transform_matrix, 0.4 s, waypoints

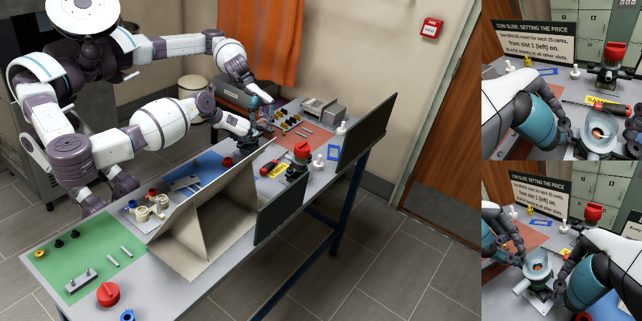R 747 126 98, -7 47 -88, 99 15 0, 9, tips 22 36 153, 24 76 155, 9 56 79. L 768 255 99, 19 -43 -88, -91 -41 0, 9, tips 24 -38 153, 23 -79 155, 9 -55 79. Base. Camera 1273 -975 915, -34 72 -60, 88 47 6
right matrix: -0.131 0.989 -0.068 0.747 0.870 0.148 0.470 0.126 0.475 0.002 -0.880 0.098; gripper: 0.009; thumb: 0.022 0.036 0.153; index: 0.024 0.076 0.155; middle: 0.009 0.056 0.079
left matrix: 0.362 -0.912 0.192 0.768 -0.805 -0.409 -0.429 0.255 0.470 0.001 -0.883 0.099; gripper: 0.009; thumb: 0.024 -0.038 0.153; index: 0.023 -0.079 0.155; middle: 0.009 -0.055 0.079
base: 0.000 0.000 0.000

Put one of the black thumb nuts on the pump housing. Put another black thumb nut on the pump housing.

right matrix: -0.086 0.995 -0.042 0.745 0.875 0.095 0.474 0.124 0.476 0.004 -0.880 0.094; gripper: 0.000; thumb: 0.023 0.044 0.151; index: 0.025 0.069 0.153; middle: 0.009 0.056 0.078
left matrix: 0.362 -0.912 0.191 0.768 -0.805 -0.410 -0.429 0.254 0.470 0.002 -0.883 0.099; gripper: 0.000; thumb: 0.023 -0.045 0.151; index: 0.024 -0.071 0.153; middle: 0.009 -0.056 0.078
